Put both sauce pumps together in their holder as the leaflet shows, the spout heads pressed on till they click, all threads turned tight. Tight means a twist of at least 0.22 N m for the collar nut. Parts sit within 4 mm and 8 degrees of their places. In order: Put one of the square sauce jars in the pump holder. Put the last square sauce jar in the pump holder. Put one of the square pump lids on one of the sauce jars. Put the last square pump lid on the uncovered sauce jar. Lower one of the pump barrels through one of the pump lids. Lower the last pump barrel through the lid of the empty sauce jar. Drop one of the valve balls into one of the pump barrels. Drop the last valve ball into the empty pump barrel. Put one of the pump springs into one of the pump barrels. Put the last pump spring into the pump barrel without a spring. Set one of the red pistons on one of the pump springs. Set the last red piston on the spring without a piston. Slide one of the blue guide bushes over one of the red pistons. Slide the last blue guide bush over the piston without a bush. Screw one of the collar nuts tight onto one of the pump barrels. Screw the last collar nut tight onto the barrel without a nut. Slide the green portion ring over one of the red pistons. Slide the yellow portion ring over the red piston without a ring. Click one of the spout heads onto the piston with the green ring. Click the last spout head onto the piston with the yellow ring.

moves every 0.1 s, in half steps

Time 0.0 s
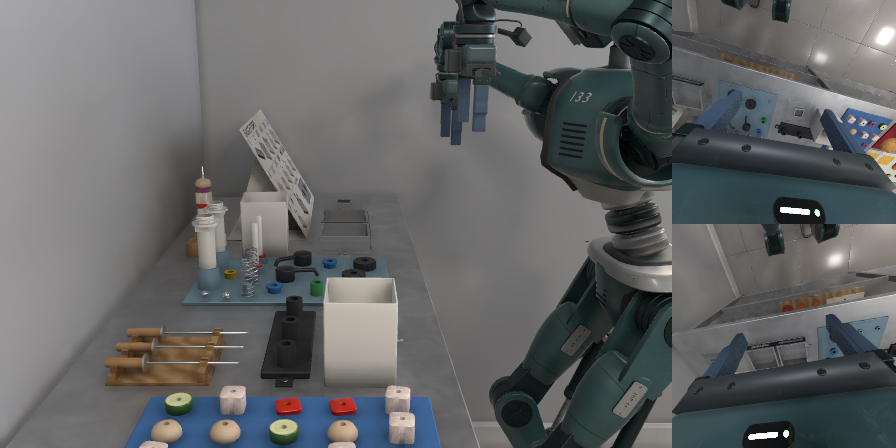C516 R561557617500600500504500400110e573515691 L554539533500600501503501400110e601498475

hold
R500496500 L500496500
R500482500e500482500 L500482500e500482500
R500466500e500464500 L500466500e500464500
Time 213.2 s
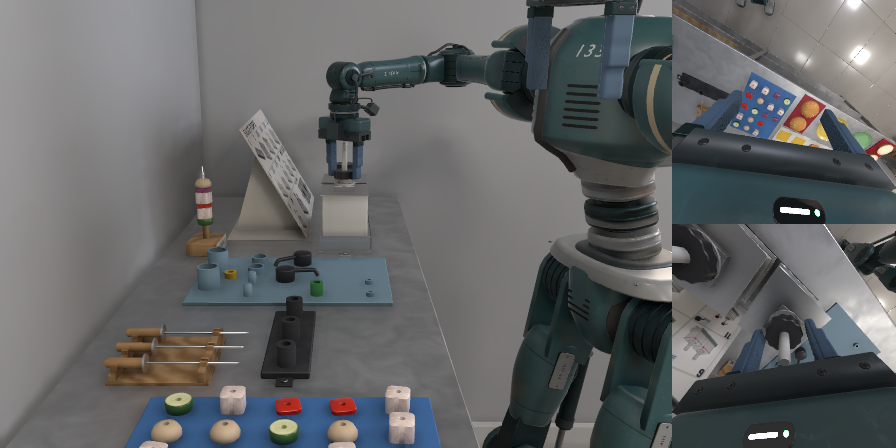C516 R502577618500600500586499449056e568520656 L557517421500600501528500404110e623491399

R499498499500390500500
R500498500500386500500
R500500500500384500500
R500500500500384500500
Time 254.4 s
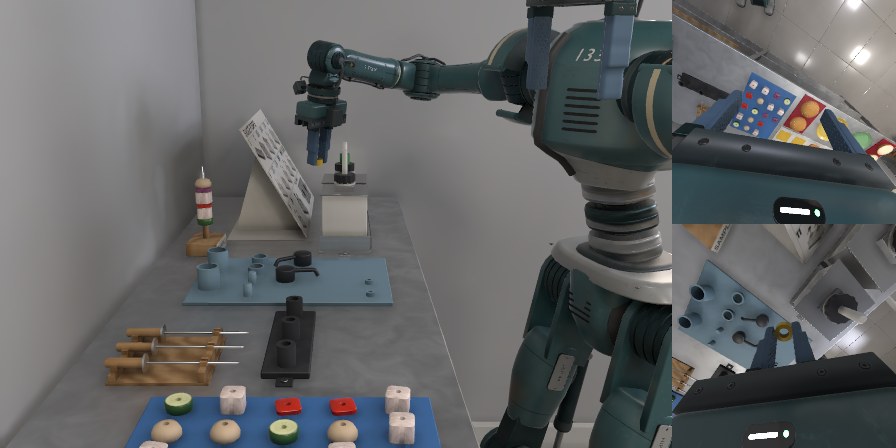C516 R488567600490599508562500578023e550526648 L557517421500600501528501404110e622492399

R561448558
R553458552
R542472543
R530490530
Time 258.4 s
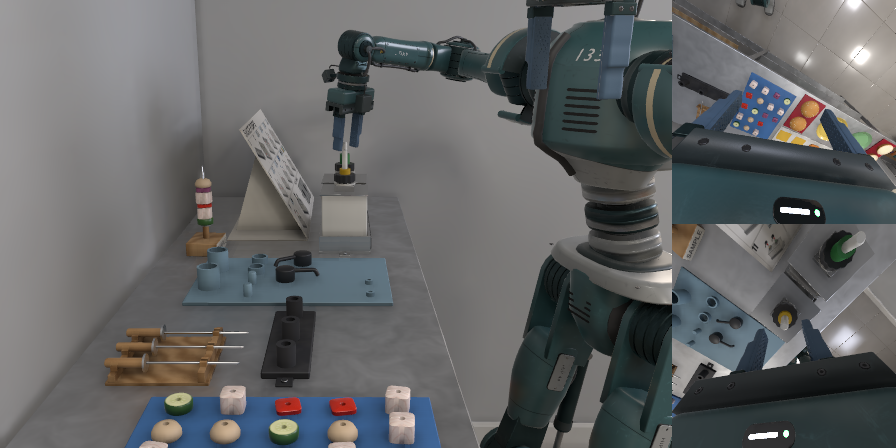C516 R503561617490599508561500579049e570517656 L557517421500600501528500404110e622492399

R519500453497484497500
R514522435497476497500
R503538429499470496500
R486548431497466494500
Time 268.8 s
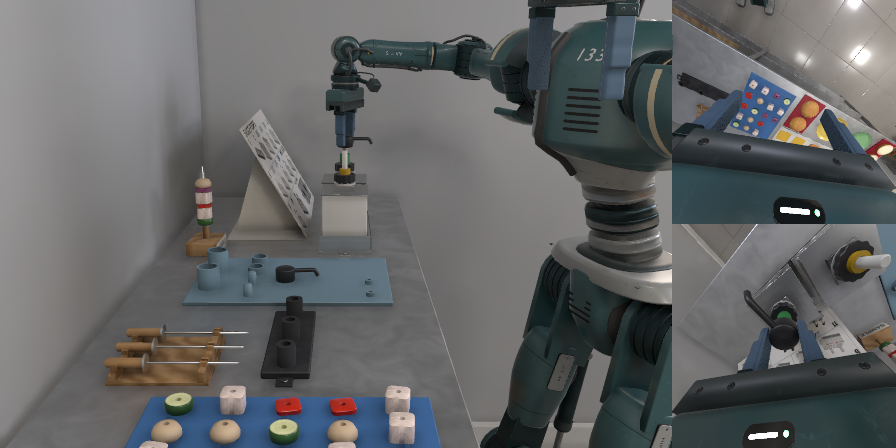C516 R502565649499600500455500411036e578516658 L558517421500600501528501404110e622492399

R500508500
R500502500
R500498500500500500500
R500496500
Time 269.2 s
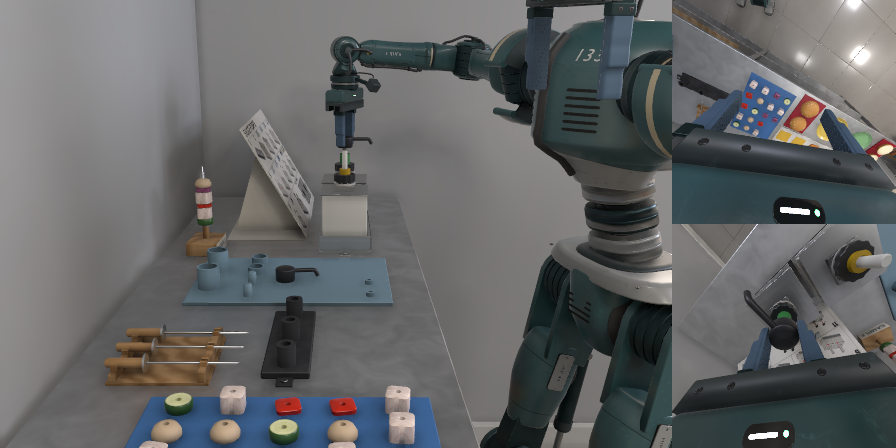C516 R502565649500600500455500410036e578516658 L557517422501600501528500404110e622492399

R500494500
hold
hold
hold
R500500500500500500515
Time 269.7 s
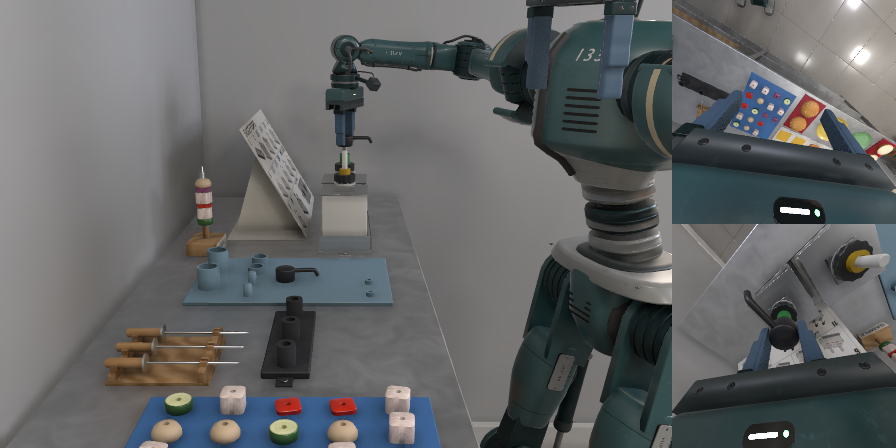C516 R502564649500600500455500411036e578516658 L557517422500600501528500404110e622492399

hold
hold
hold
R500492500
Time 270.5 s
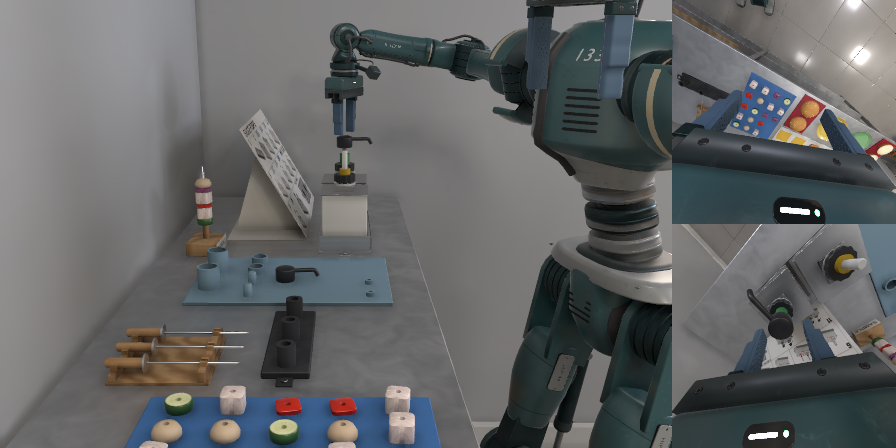C516 R502556647499600500455499410051e576516658 L557517422500600501528500404110e622492399

R480472434
R471486412500496500500
R467498402500496500500
R469508398500496500500
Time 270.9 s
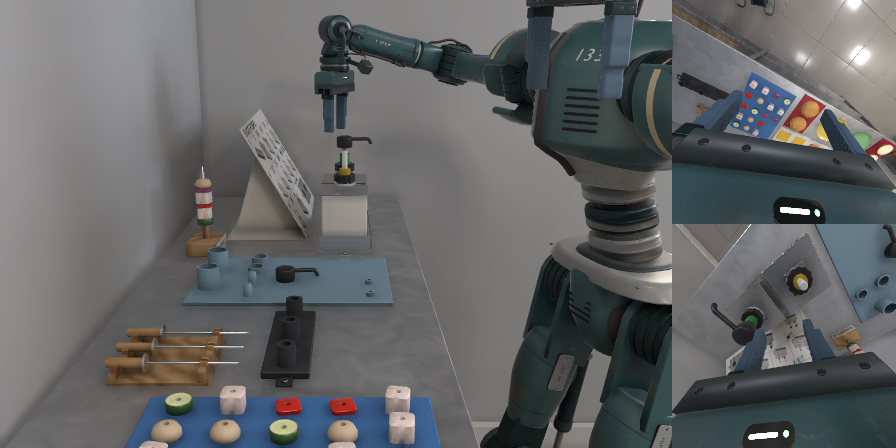C516 R497554631499600500458500409051e566519655 L557517421500600501528500404110e622492399

R469520398500496500500
R470528400500496500500
R469536401500496500500
R470544405499496499500
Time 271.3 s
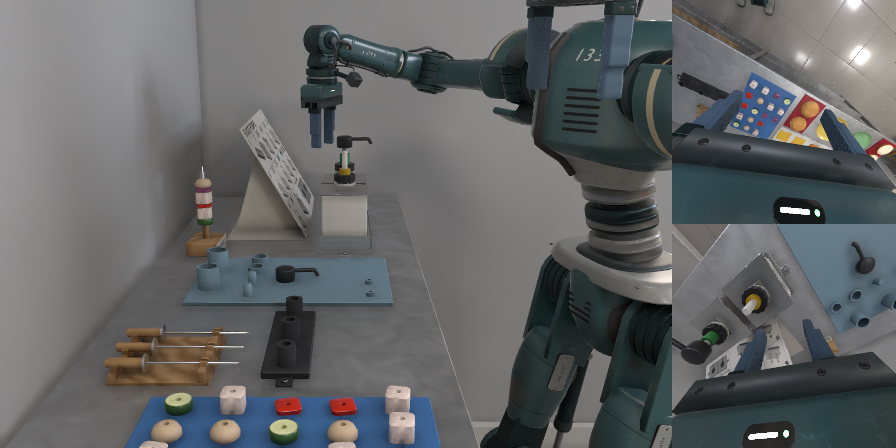C516 R490560608500600500460500408051e553523650 L557517421500600501528500404110e622492399

R472550407499496499500
R473554411500496500500
R474558413e447520457
R474562415499496501500e451520455
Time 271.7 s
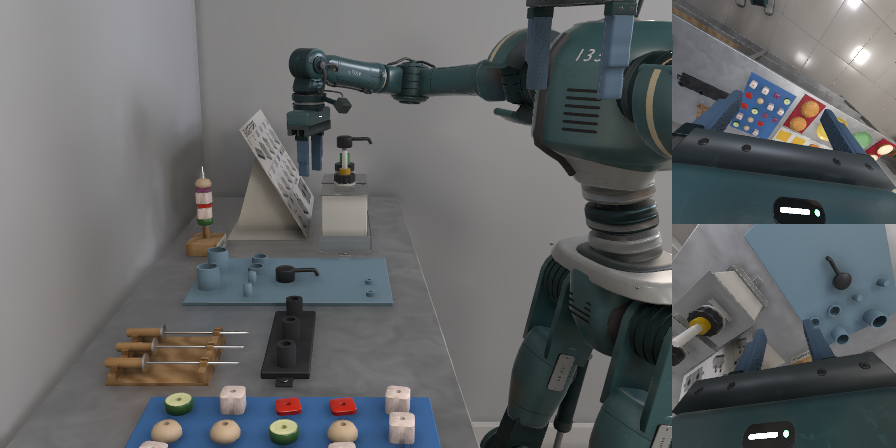C516 R484572589500600501462501407051e541528641 L557517421500600501528500404110e622492399

R474562418e453526451
R475566420499496501500
R477570421
R475570422500496500500
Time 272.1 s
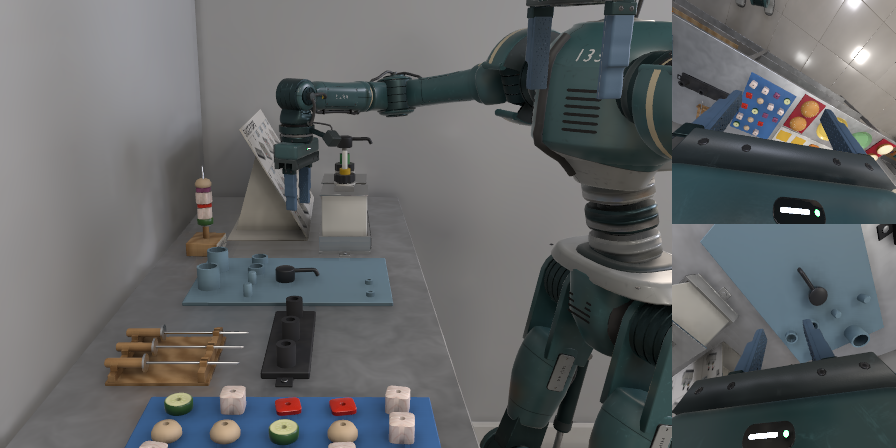C516 R479584575500600500465500407051e531535630 L557517422500600501528500404110e622492399

R476572424
R478570431
R483566443500498503500
R488552460
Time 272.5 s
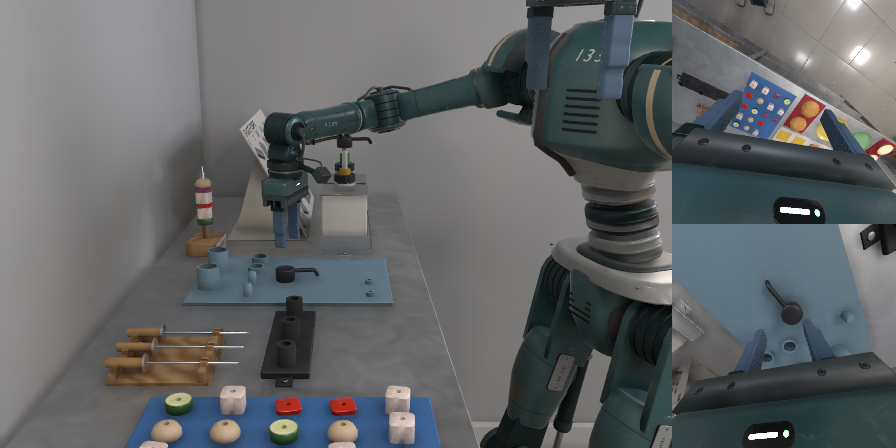C516 R474599559500600500466500406051e524542618 L557517421500600501528500404110e622492399

R494538476
R498522489500498500500
R499510496
hold
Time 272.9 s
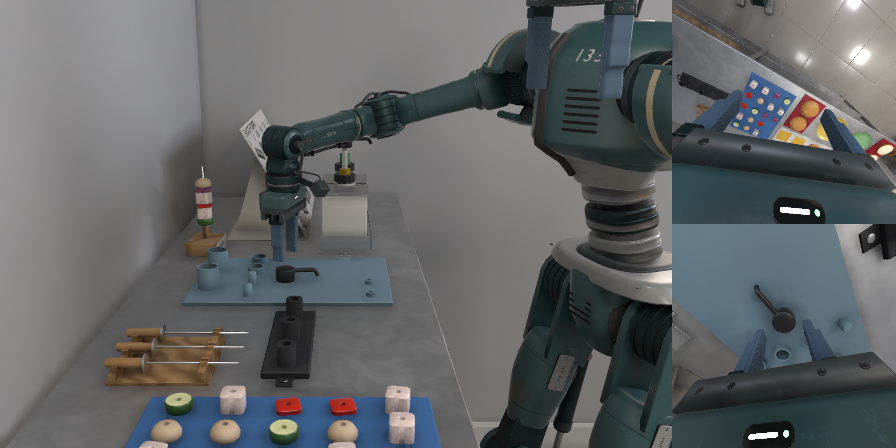C516 R474604557500600500467500405051e523544615 L557517421500600501528500404110e622492399

hold
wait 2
R499514501500502500500
R497530503500504500500
R499542501
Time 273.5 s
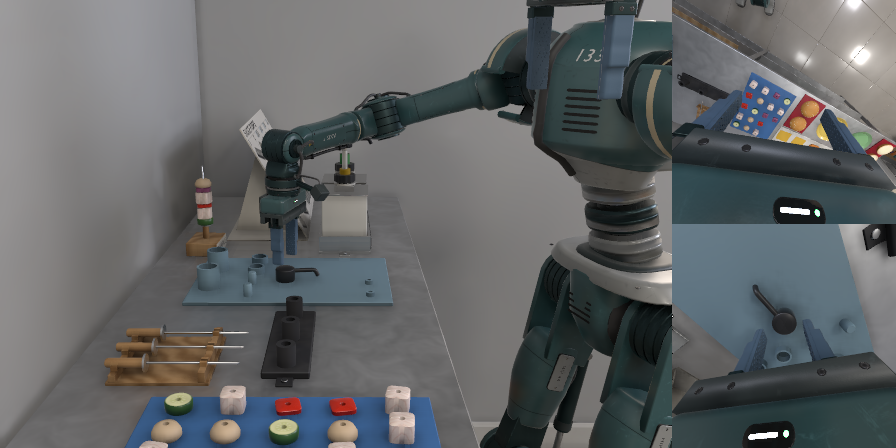C516 R474605557500600500466500406051e524545614 L557517421500600501528500404110e622492399

R500542500
R500538500
R500530500
R500518500
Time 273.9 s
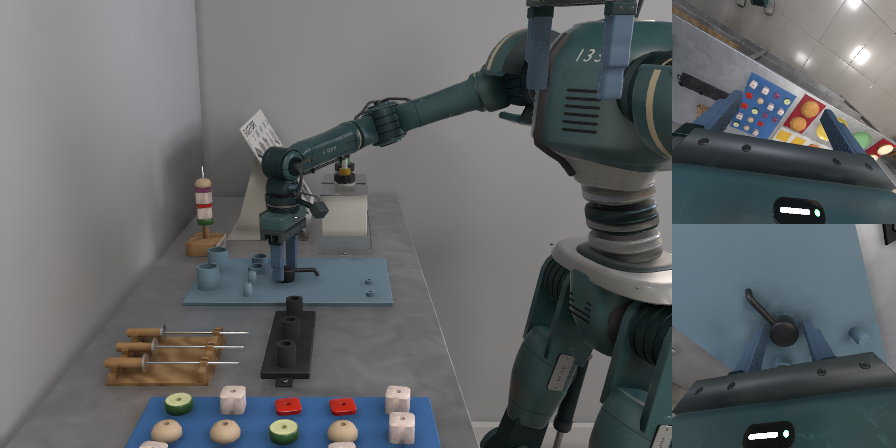C516 R474614557500600500466500406051e524548613 L557517421500600501528500404110e622492399

hold
hold
hold
R500500500500500500478
hold
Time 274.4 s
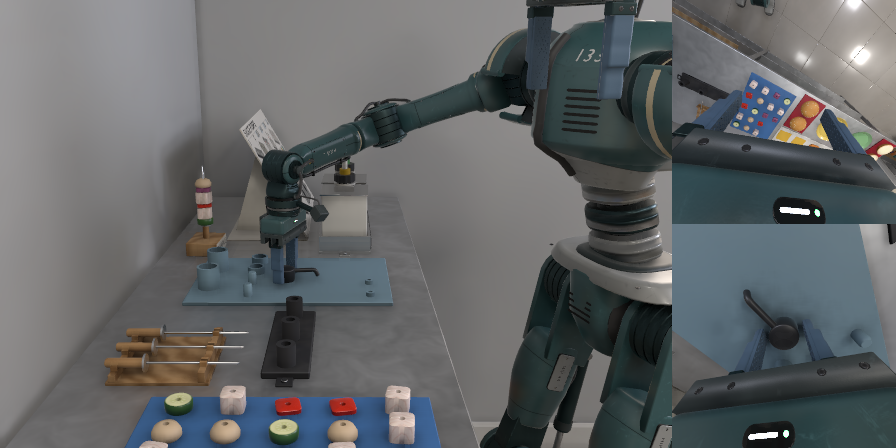C516 R474615557500600500466500406046e524548613 L557517421500600501528500404110e622492399

hold
hold
hold
hold
R500490500500500500492
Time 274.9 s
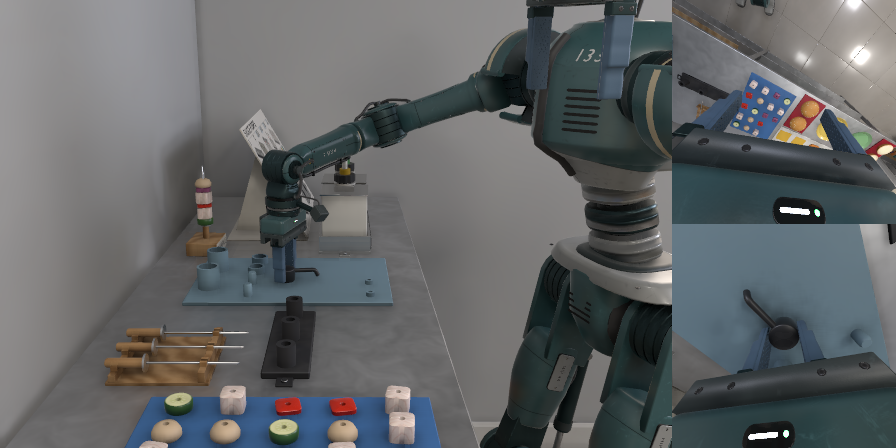C516 R474615557500600500466500406036e524548613 L557517421500600501528500404110e622492399

R500476503
R498458513
R496444531500502500500
R498434551
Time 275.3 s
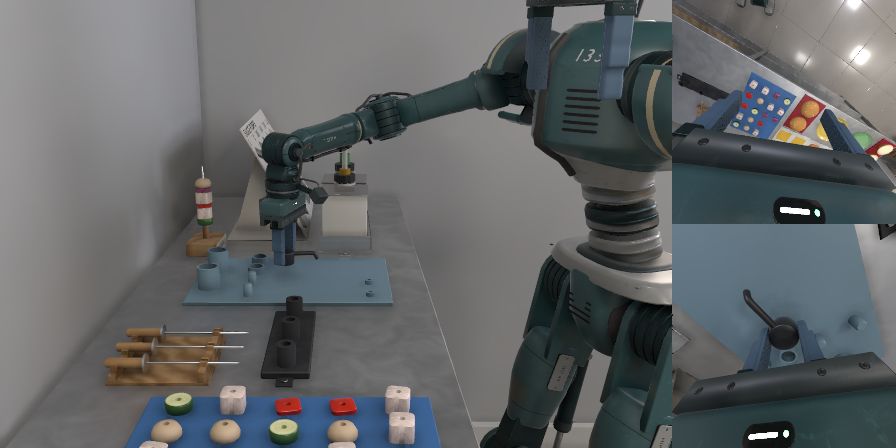C516 R473606561500600500465500406036e524545616 L557517421500600501528500404110e622492399

R501430567499504499500
R508428577499504499500
R516428580500506500500
R525430578
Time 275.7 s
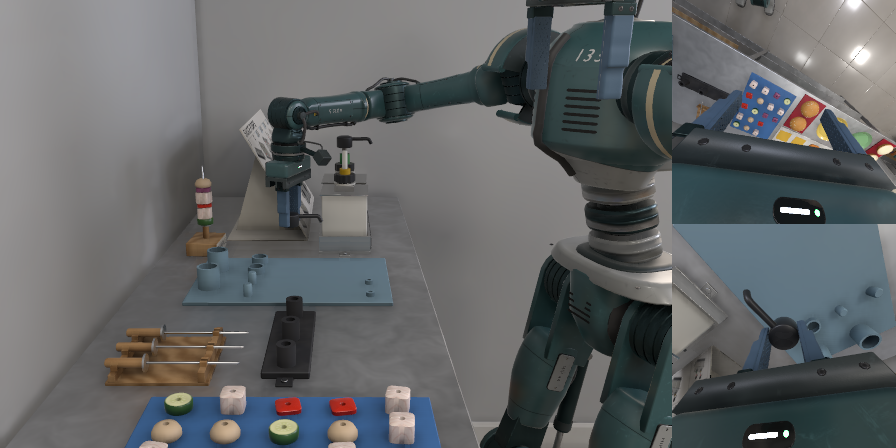C516 R475591577499600500462500408036e530538628 L557517421500600501528500404110e622492399

R532432576500504500500
R535430577500504497500
R539432575500506497500
R541432574
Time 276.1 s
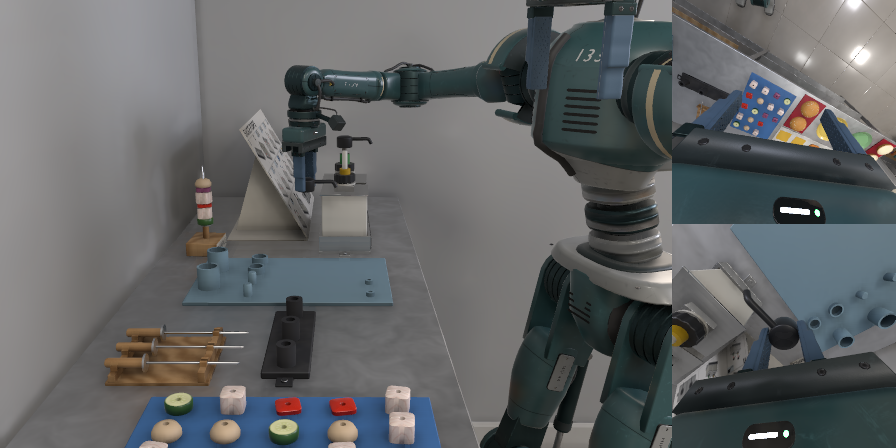C516 R483577593500600500459500409036e540530640 L557517421500600501528501404110e622492399

R542434573500504500500
R542434573500506500500
R541436574
R539442572501504499500
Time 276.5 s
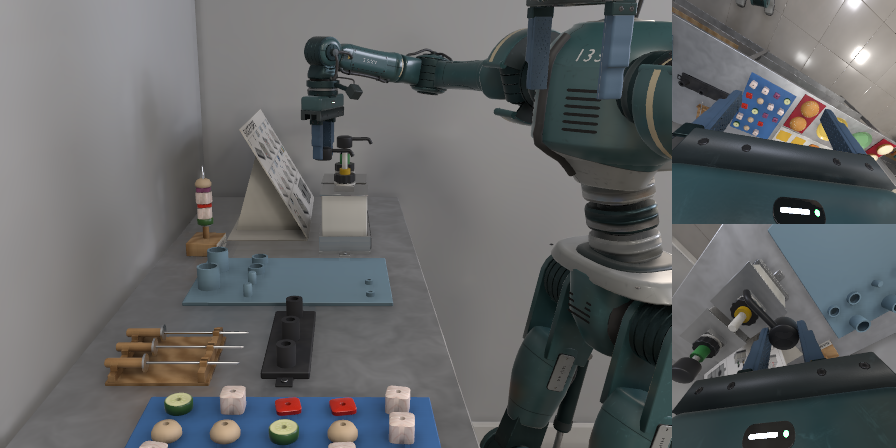C516 R492563608499600500457499410036e553524649 L557517421500600501528501404110e622492399

R534452567501504499500
R525468553
R515486537499502499500
R509500522
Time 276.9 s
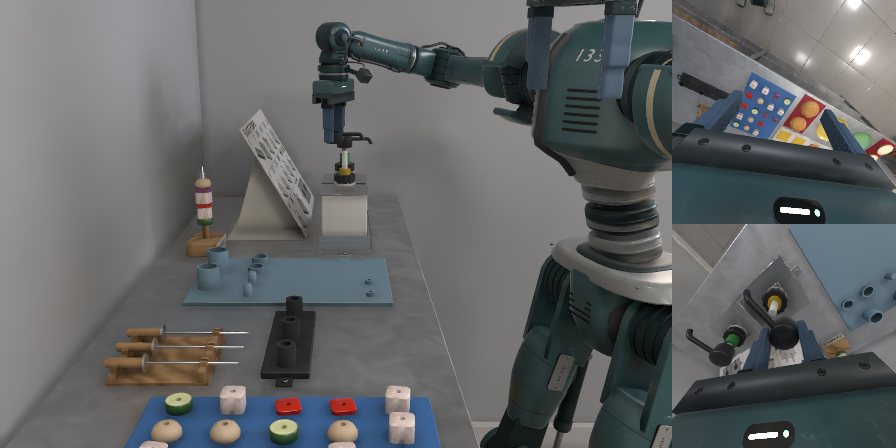C516 R497558618500600499455499411036e561521654 L557517421500600501528500404110e622492399

R502504509500502500500
hold
hold
hold
hold
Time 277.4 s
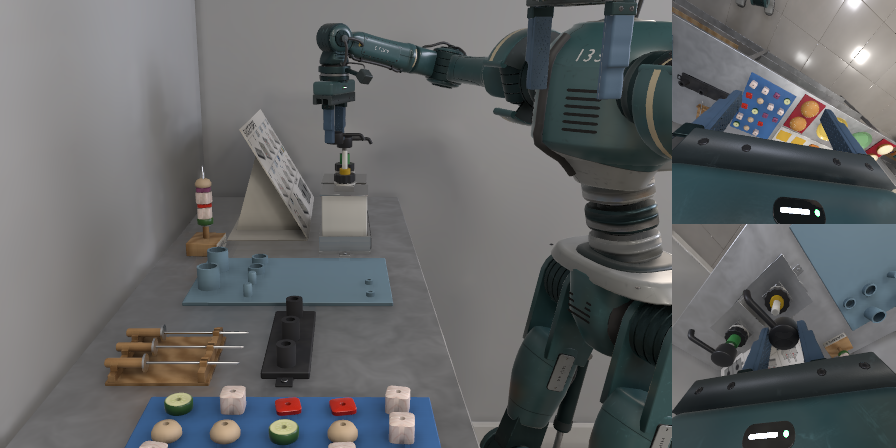C516 R497558619500600500454499411036e562520654 L557517421500600501528500404110e622492399

R516500496501500499500
R530502494
R530506497
R520510498
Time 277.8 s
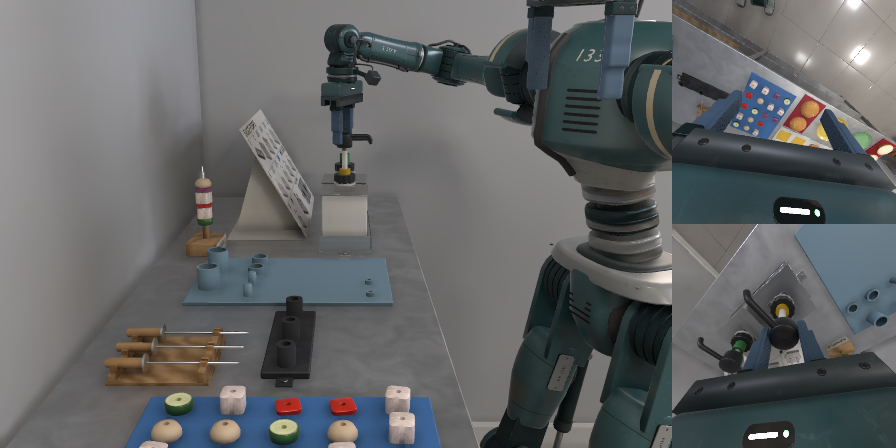C516 R501559618500600500454500411036e566519655 L557517421500600501528500404110e622492399

R510514499
R504514499
R500512500
R500512500
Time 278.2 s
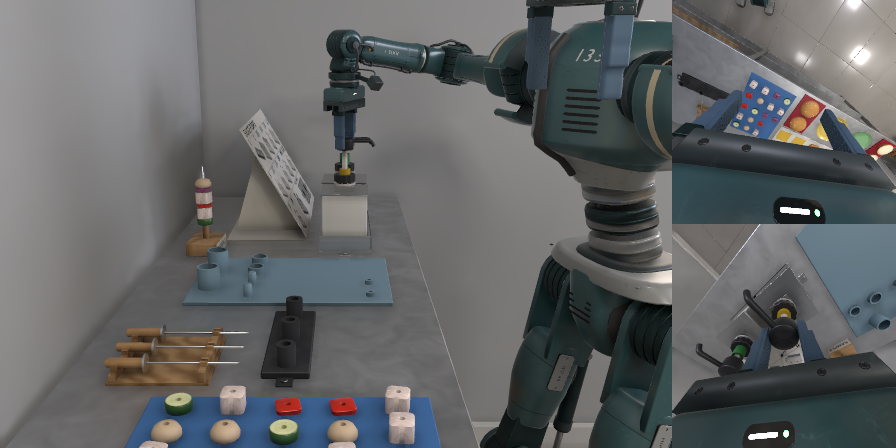C516 R502562618500600500454500411036e567519656 L557517421500600501528500404110e622492399

hold
hold
hold
R500506500501498501500
R500512500
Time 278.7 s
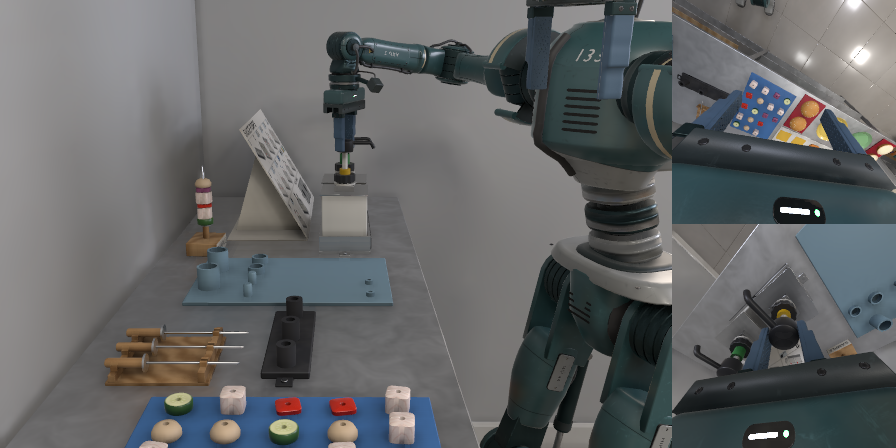C516 R502562618500600500454500411036e567519656 L557517421500600501528500404110e622492399

R500516500
R500518500
R500520500
R500522500
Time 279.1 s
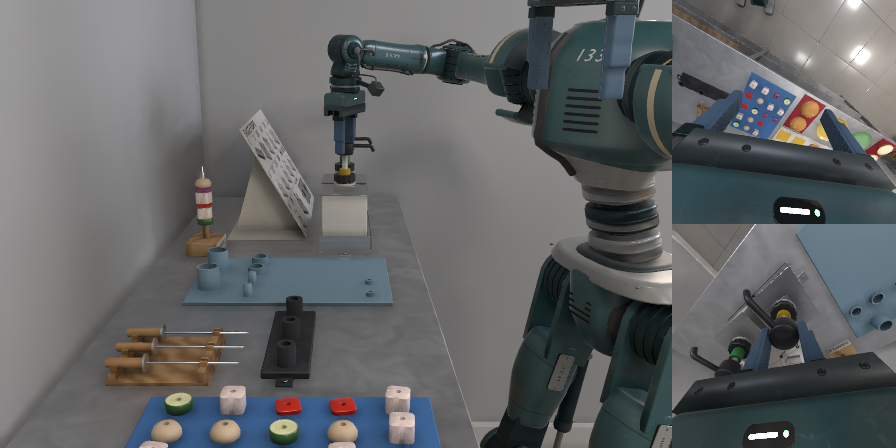C516 R502564618499600501455500411036e568519656 L558517421500600501528501404110e622492399

hold
hold
R500508500
R500504500
R499500499
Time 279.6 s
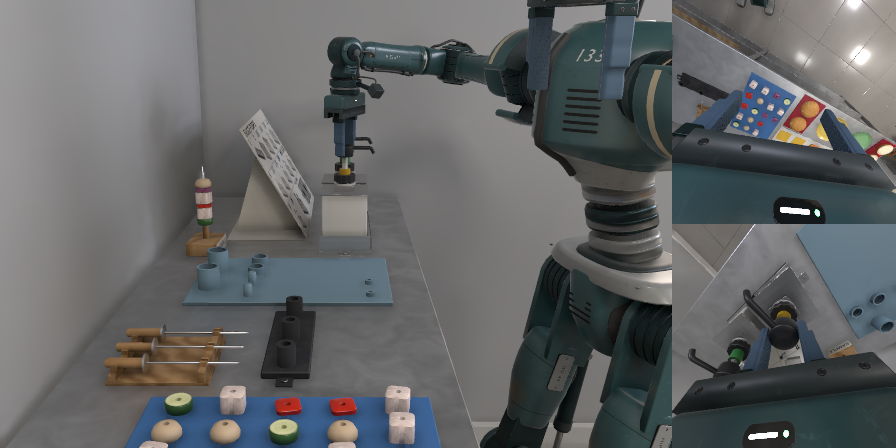C516 R502565618499600501455500411036e568519656 L557517421500600501528501404110e622492399

R499496499
hold
R500496500
hold
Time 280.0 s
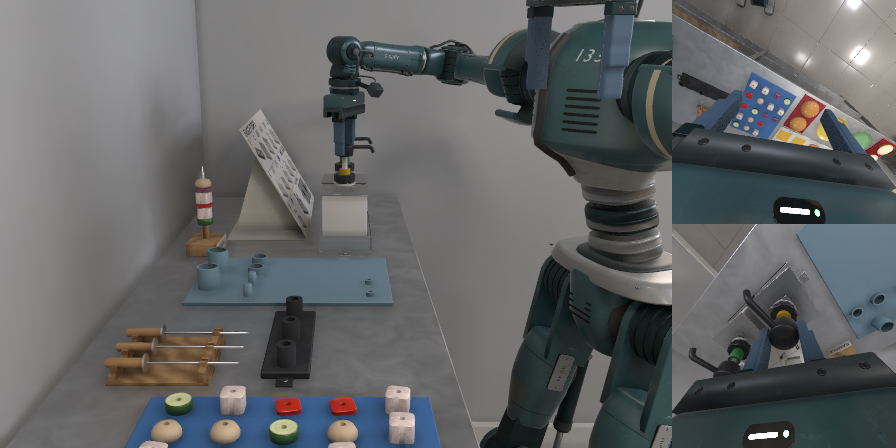C516 R502565618500600501455501411036e567519656 L557517421500600501528500404110e622492399

hold
R500500500500500500515
hold
hold
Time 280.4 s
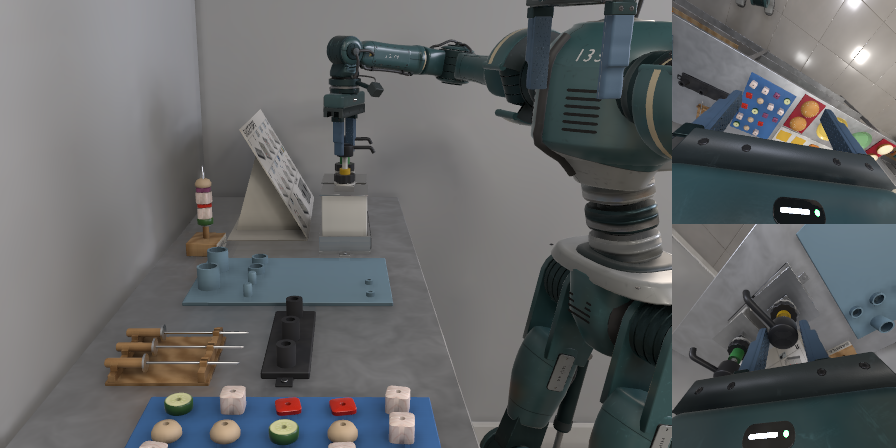C516 R502564618500600501455501411047e568519656 L557517421500600501528500404110e622492399

hold
hold
R500488500
R500472500
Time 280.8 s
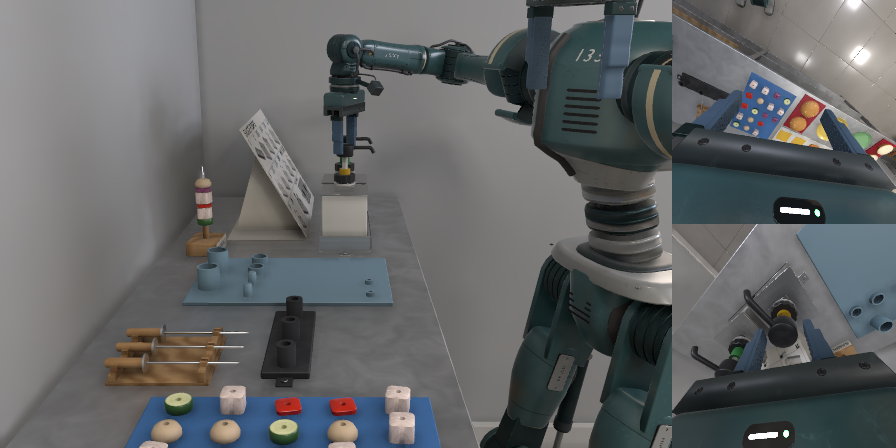C516 R502563618500600501455501411051e567519656 L557517422500600501528500404110e622492399

R502458493
R504452483
R507454458
R510462431
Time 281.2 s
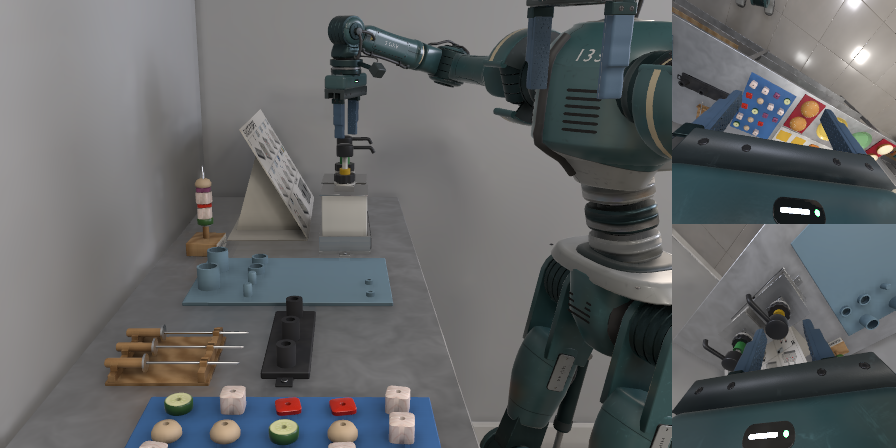C516 R503553612500600501455501411051e564520655 L557517422500600501528500404110e622492399

R514472409
R517480400
R517486397e431510463
R517490397e430504459
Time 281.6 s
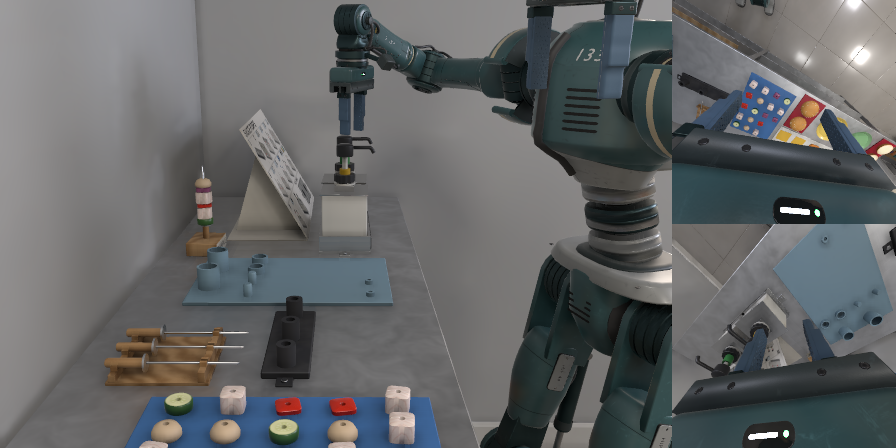C516 R506549594500600501455501411051e551522649 L557516421500600501528500404110e622492399

R517494406e437502458
R513496420e446494462
R511498441e462490470
R507498461e477492483
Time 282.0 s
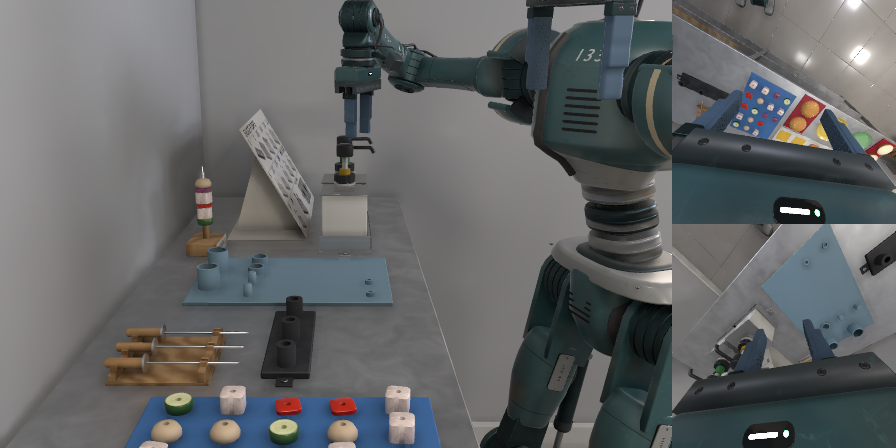C516 R509548578500600502455502411051e540521641 L557517421500600501528500404110e622492399

R504500480e489496494
hold
hold
hold
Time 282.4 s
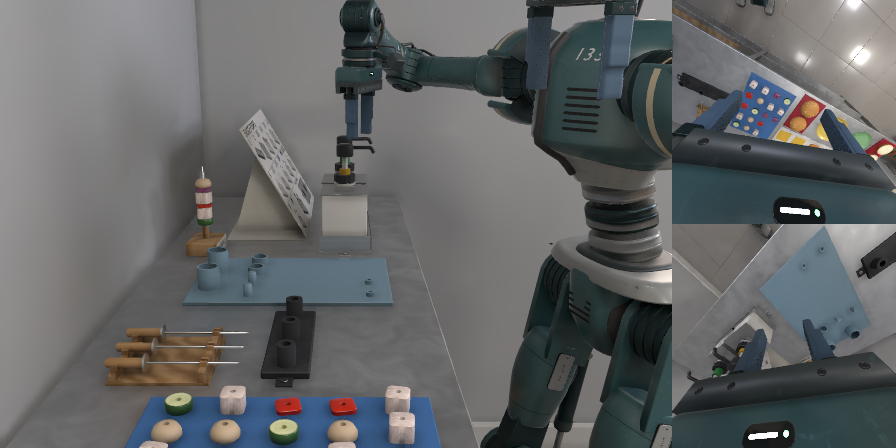C516 R510548575500600501455501411051e538521640 L557517421500600501528500404110e622492399

hold
hold
hold
hold
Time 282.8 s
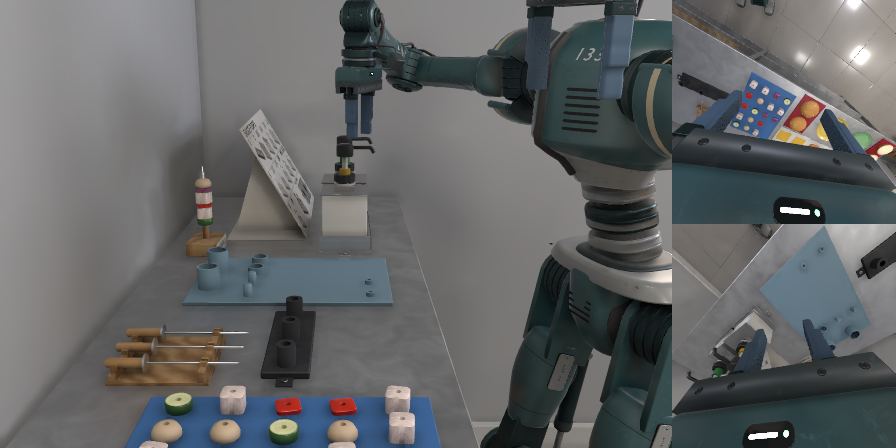C516 R510548575500600501455501411051e538521640 L557517421500600501528500404110e622492399

hold
hold
hold
hold
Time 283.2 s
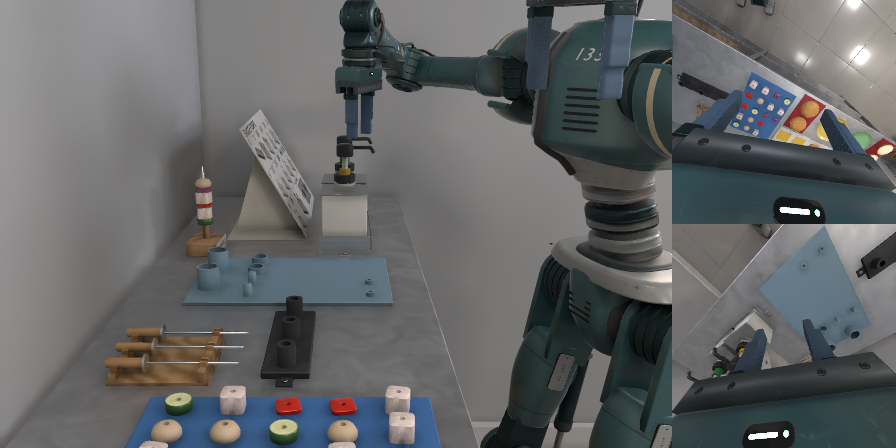C516 R510548575500600501455501411051e538521640 L557517421500600501528500404110e622492399

done
